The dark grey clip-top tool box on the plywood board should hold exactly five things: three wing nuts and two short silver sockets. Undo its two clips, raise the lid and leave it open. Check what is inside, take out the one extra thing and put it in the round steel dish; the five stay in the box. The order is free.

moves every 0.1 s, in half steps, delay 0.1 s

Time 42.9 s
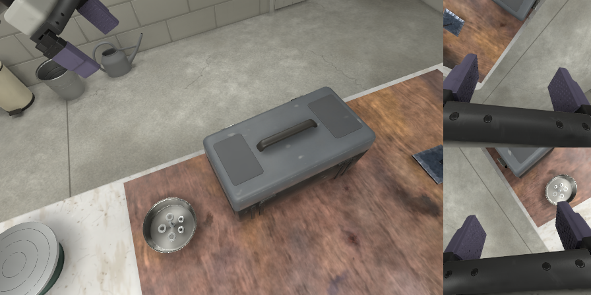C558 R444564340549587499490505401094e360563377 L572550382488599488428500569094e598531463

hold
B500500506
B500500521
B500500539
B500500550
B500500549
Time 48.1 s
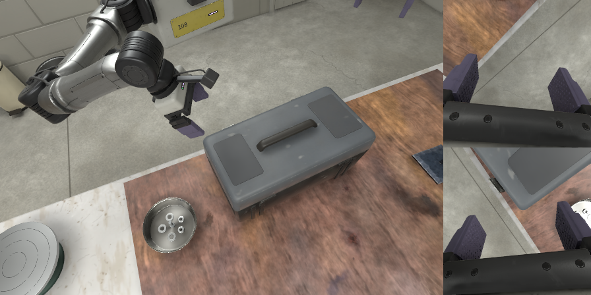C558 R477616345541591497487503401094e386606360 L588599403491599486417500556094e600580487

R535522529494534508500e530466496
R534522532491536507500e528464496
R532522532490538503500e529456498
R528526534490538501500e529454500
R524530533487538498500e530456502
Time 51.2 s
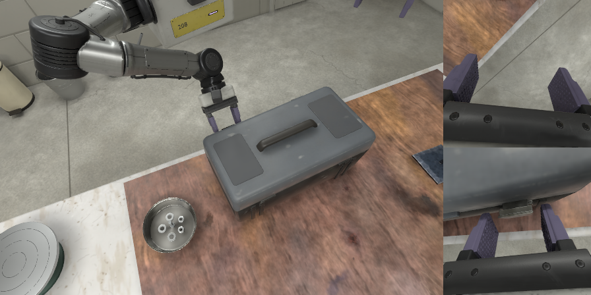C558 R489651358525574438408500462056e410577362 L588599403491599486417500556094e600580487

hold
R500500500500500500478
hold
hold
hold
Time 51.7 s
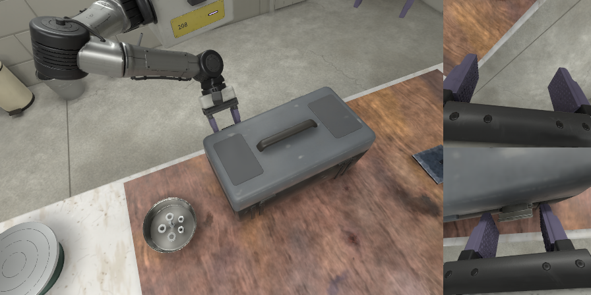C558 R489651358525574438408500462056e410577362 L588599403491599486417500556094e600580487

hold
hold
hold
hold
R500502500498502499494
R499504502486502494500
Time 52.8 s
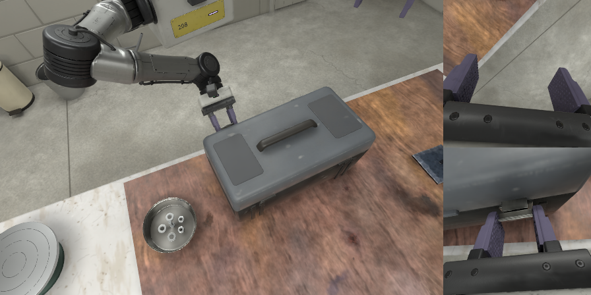C558 R488653360532553421407500462040e416583360 L588599403491599486417500556094e600580487

R494528514490500495500e521528494
R497530511493500498500
R498534507496500501500
R501536502
R501538496501502504500
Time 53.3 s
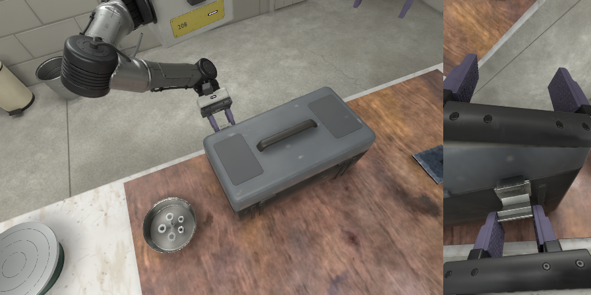C558 R487659364535546418408501461040e421590359 L588599403491599486417500556094e600580487

R504532493501502502510
R502520491
R502508493
hold
hold
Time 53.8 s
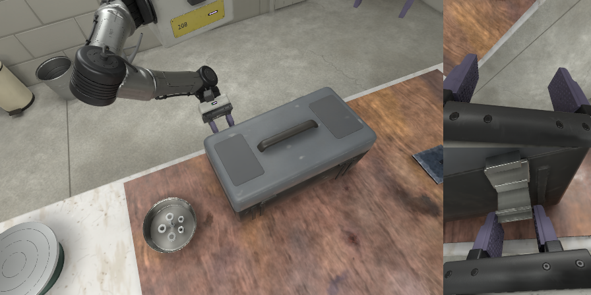C558 R488664363534546418408501461050e422594358 L588599403491599486417500556094e600580487

hold
R499496504501500502506
R495474518e504476505
R499452534502500501500e509464510
R534454540509500502500e533468513
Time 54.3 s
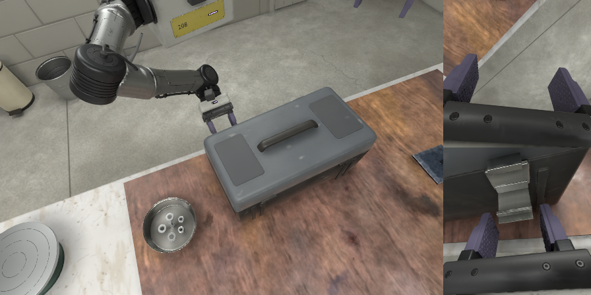C558 R487659367534547419408500462056e423589359 L588599403491599486417500556094e600580487

R571470538514500504500e561478518
R593478534517500508500e573484521
R599478534517500508500e573488523
R595480535517500508500e572490525
R593480536517500508500e570494528
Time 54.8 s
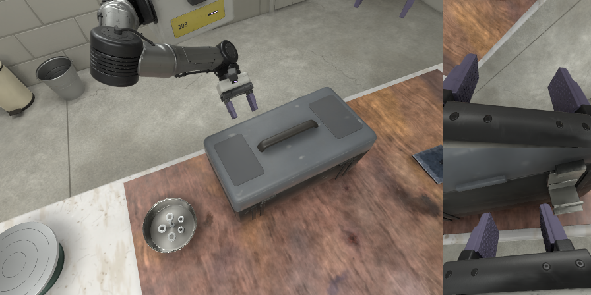C558 R508652375531559425408500462056e441584365 L588599403491599486417500556094e600580487

R595480535516500506500e566500527
R597480535516500506500e565500529
R597478535516500506500e566500535
R588480533516498506500e560502535
R554488520511498503500
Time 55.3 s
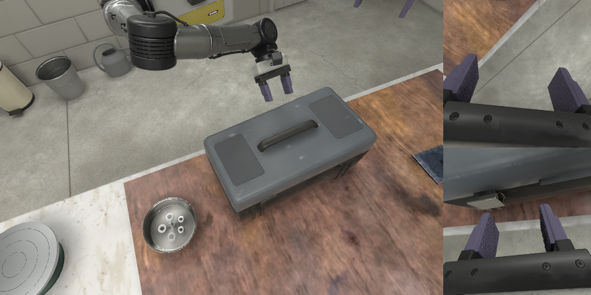C558 R536647385526573437407500462056e459585374 L588599403491599486417500556094e600580487

hold
R499500498
hold
R501504498
R506516484
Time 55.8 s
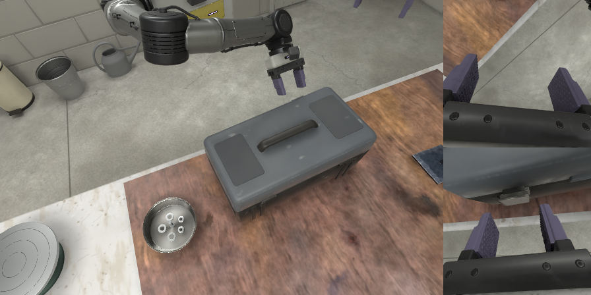C558 R538646386526574438408500462056e461585375 L588599403491599486417500556094e600580487

R510528468498500501500
R509526466
R508516477
R505508488
hold
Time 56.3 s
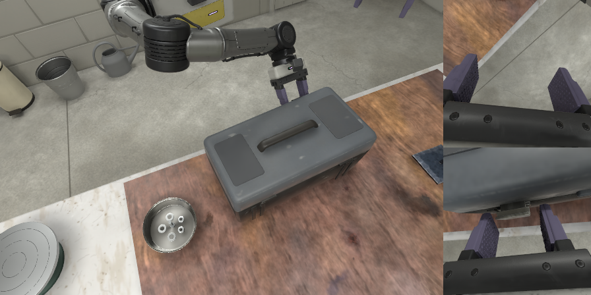C558 R541651380526574438408500462056e461589373 L588599403491599486417500556094e600580487

hold
R500500500500500500478
hold
hold
hold
hold
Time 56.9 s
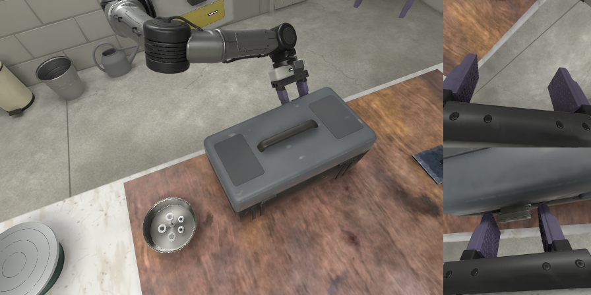C558 R541652380526574438408500462044e461589373 L588599403491599486417500556094e600580487

hold
hold
hold
R498500499498500499493
R496504501486500494504
R495508505474500489500
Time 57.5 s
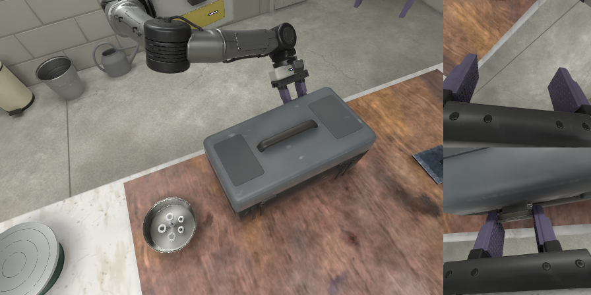C558 R541652380527571435408500462040e461589374 L588599403491599486417500556094e600580487

R494510508469500486500
R495512510472500489500
R493516512479500493500
R490522515486500496500
R490530517491500496500e517514510
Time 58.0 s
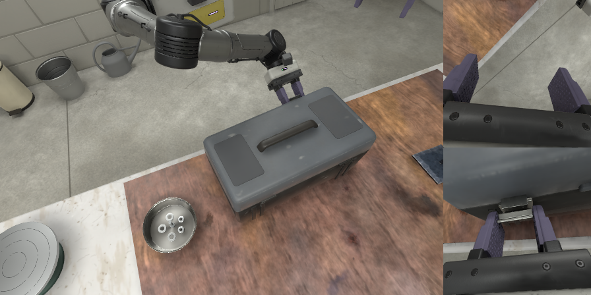C558 R540654382534549420408501461040e467591377 L588599403491599486417500556094e600580487

R492534515494502500500e520518511
R495538510498502501500e514522506
R497538503e512524505
R499536498
R500532494502502501510
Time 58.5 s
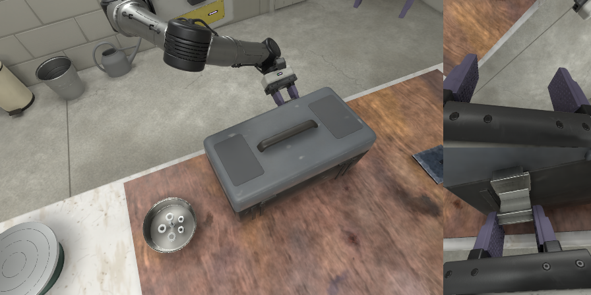C558 R539662385535545418408501461040e470595379 L588599404491599486417500556094e600580487

R500520494
R498510494
hold
hold
hold
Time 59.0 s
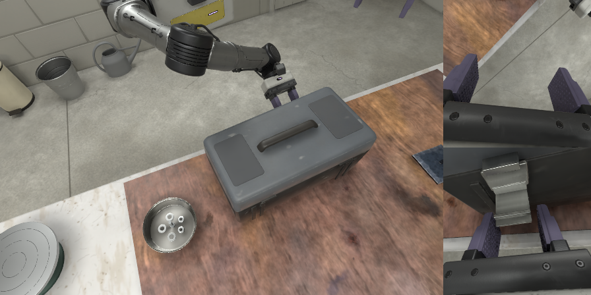C558 R539665384534546418408500461050e471597379 L588599403491599486417500556094e600580487

R499496504498500501536
R492474515491500496500
R483450521481500493500
R465448500474500489500
R445460468471500487500e479462491
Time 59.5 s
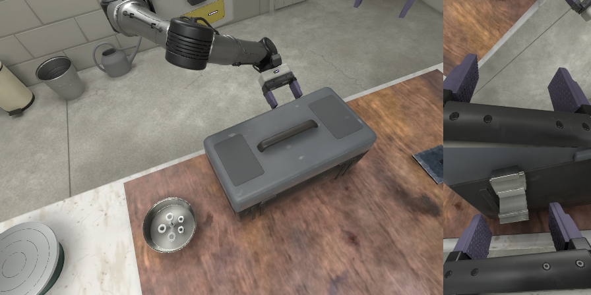C558 R535656387537534413408500461086e471592380 L588599404491599486417500556094e600580487

R433466446470500488500
R429466441470500488500
R429468441469500486500
R435470446471502487500
R460482468483502492500
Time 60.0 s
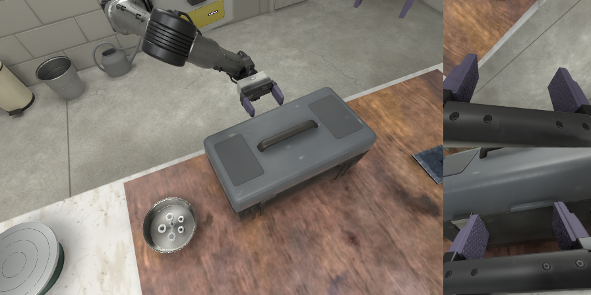C558 R515647371539503408408500461086e460585374 L588599403491599486417500556094e600580487

R487494489
hold
R502500501
R501500498500500500497e503496503
R510504485498500501497e502496501
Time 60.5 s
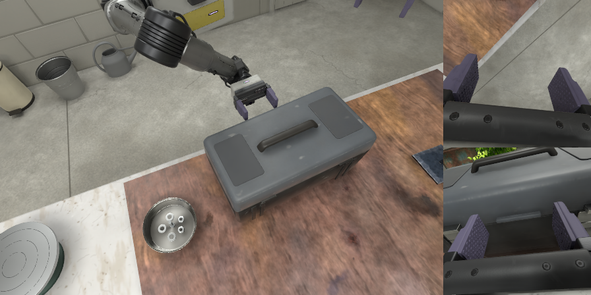C558 R514647370539502408408500461086e459584374 L588599403491599486417500556094e600580487

R517506472499500502500e502500501
R516504475
R510500483
hold
R499500498
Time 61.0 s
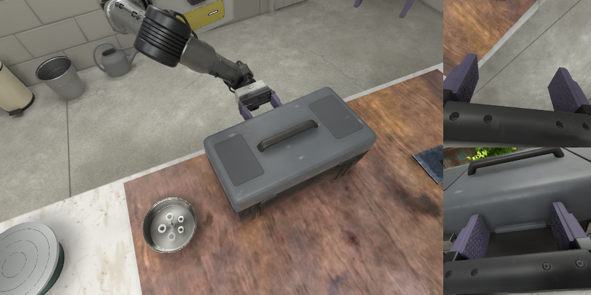C558 R517647365539501408408499461083e459584374 L588599403491599486417500556094e600580487

R500500500500500500478
hold
hold
hold
hold
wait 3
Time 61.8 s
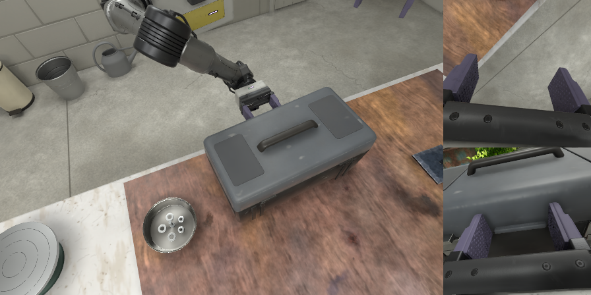C558 R517647365538501408408499462070e459584374 L588599403491599486417500556094e600580487

hold
hold
R502498499502500499500
R502486499504500501500
R503468497509500504500
R504446493516500506500
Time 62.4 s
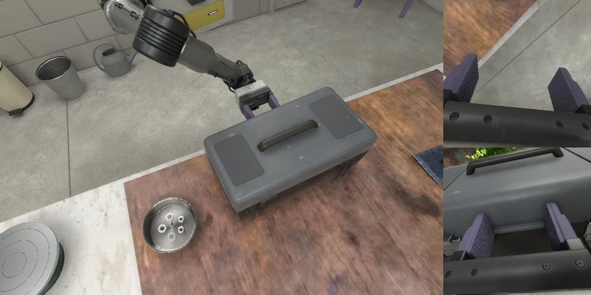C558 R517645365538506408408499461070e457581373 L588599403491599486417500556094e600580487

R508428485521500507500e451432502
R512414476524500510500e439422505
R517406464526500511500e431426505
R520406453529500513500e431438507
R524410445530502512500e442452508
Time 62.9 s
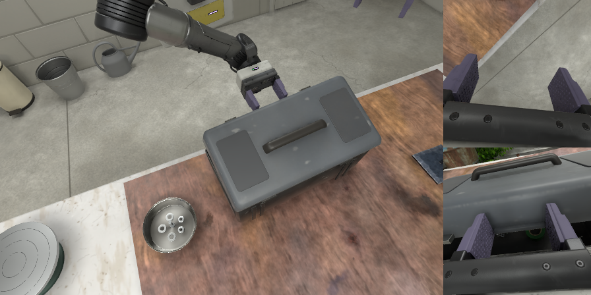C558 R520625359537529412408499461070e440562374 L588599404491599486417500556094e600580487

R527416436528502511500e456466506
R530422429526502509500e474478505
R530432425516502506500e493490504
R532440422e509502502
R535450417e521510500
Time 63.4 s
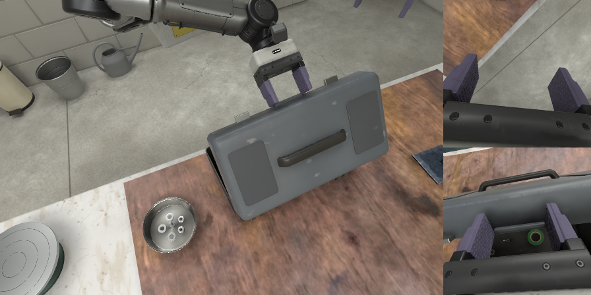C558 R529603338534551421408500460070e434558375 L588599403491599486417500556094e600580487

R535458413e531518499
R538470408e539528497
R538480406e547536497
R537490410
R533500418
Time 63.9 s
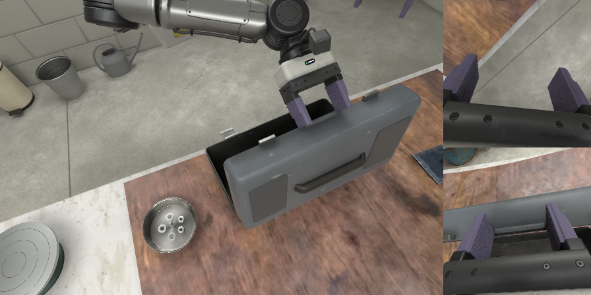C558 R539596314534551421408500461070e445566374 L588599403491599486417500556094e600580487

R526504432
R521508444
R515508458
R510506470498502501510
R504502484498502501508
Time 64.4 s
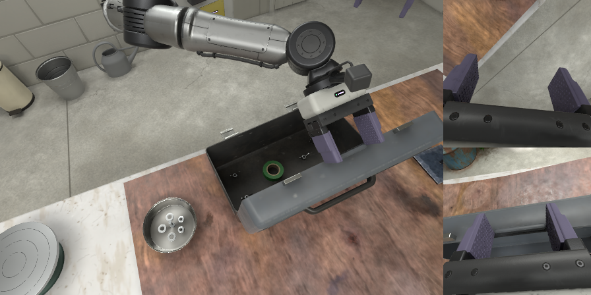C558 R545598301534550421408500461070e457577375 L588599404491599486417500556094e600580487

hold
hold
hold
hold
R498502509500500500516
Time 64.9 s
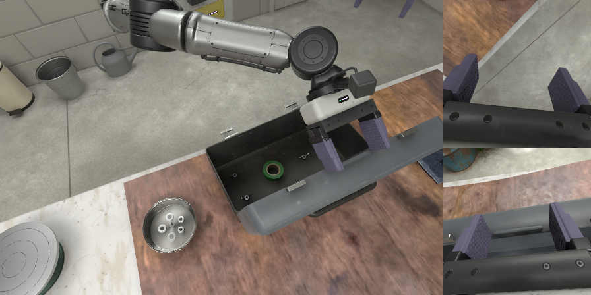C558 R544597300533550420408500461078e457577375 L588599403491599486417500556094e600580487

R484492538502500501500
R465484568505502503500
R457498575516508504500e446444501
R455522569527514507500
R459532566534518509500
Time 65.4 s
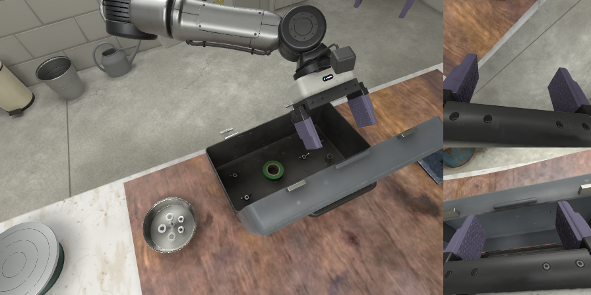C558 R536598315528559424406501466094e446566375 L588599403490599486417500556094e600580487

R459532566534518511500
R456532565534516511500
R456532565534516509500
R456532565534516509500
R460528563532516510500
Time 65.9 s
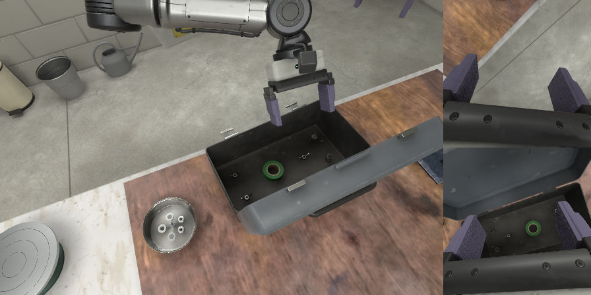C558 R526605331513579441402501480094e439563374 L588599403491599486417500556094e600580487

R476518538521510507500
R491506513
R499502502
hold
R500508500502502501486
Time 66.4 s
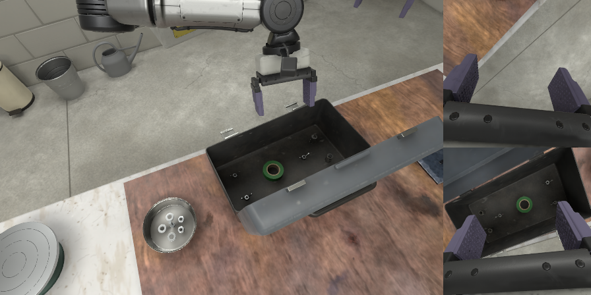C558 R522608338507586450401500486094e438563373 L588599403491599486417500556094e600580487

R499542496502508501500
R500580492504512501500e513528488
R500598492504514499500
R498598492504516499500
R496596493506516500500
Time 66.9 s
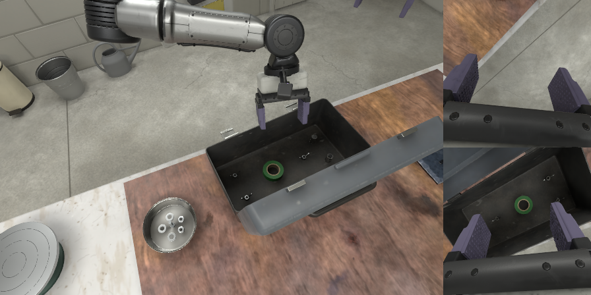C558 R521625337502588452400500495080e441571370 L588599403491599486417500556094e600580487

R496594495506514500500
R498598494502510501500
R501602496500504500500
R499604498
R498594501e515546494
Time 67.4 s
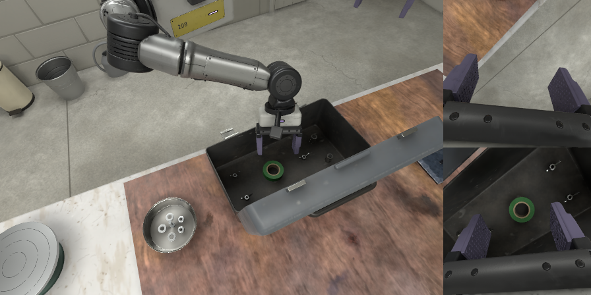C558 R521652335498589455400500505080e446586366 L588599403491599486417500556094e600580487

R500556500
hold
R500500500
hold
R500504500
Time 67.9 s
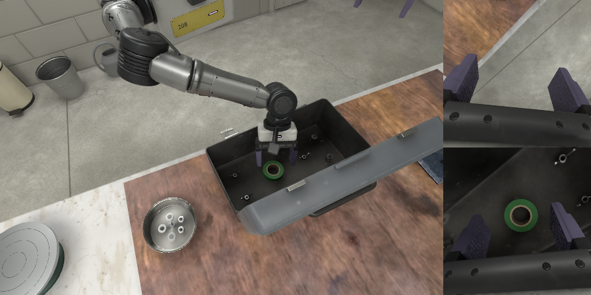C558 R521662335498589455400500504080e447589366 L588599403491599486417500556094e600580487

R499530498
R499556498
R499562498
R500554500
R500544500
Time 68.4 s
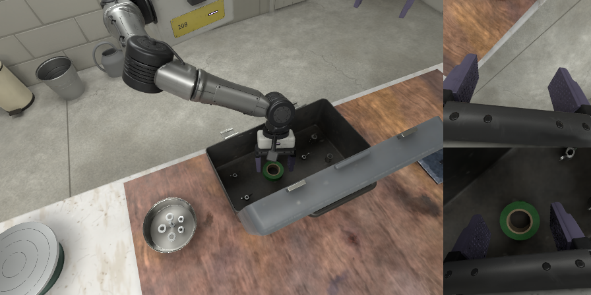C558 R521675335498589455400500504080e449597366 L588599403491599486417500556094e600580487

R500534500
R500518500
R500506500
hold
R499500498500500500475
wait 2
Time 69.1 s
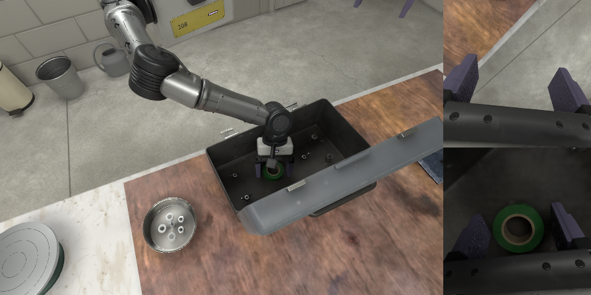C558 R521680335498589455400500504080e450600366 L588599403491599486417500556094e600580487

hold
hold
hold
hold
hold
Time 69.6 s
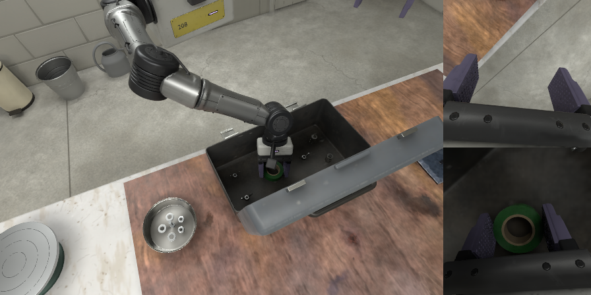C558 R521680335498589455400500504061e450600366 L588599403491599486417500556094e600580487

hold
R500500500500500500494
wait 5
R500472500
R500442500
R500418500e486448502
R500406500e487440506
R502398499e486438508
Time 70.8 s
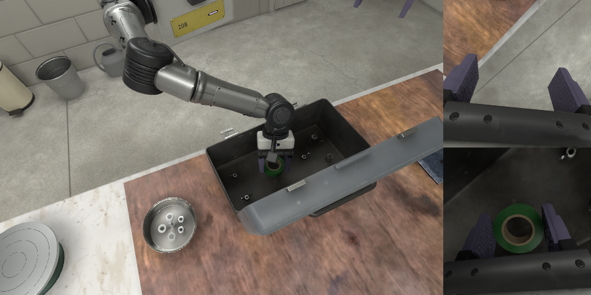C558 R521666335498589455400500504061e447590366 L588599403491599486417500556094e600580487

R500398500
R493404498
R484414494
R465438485
R443462477500498500500
